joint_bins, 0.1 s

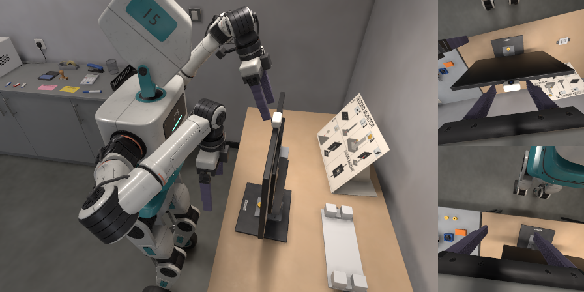R joints 129 55 -97 121 -57 101 -113, 330 -220 341, 0 0 -100, 0 100 0, 128. L joints 136 7 -90 72 114 -100 65, 455 -10 501, 36 -2 -93, 4 100 0, 85. Torso joints 388. Base. Camera 481 -749 965, -18 74 -65, 98 22 -2

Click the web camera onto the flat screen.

128 128 128 128 128 128 128 255 131 131 132 139 132 127 137 169 128 128 128 128
